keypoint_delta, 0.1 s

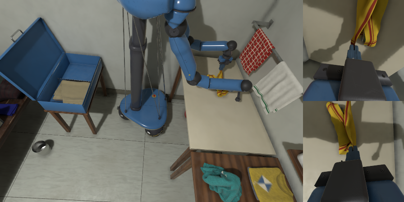R 693 829 756, 15 79 59, 96 -26 10, 2. L 684 827 975, 14 99 2, -98 14 -10, 2. Base. Camera 1215, 8 81 58, 99 -10 0

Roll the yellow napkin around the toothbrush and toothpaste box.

R499487496505500500496502499 L496494500504500500495501499 B500500500
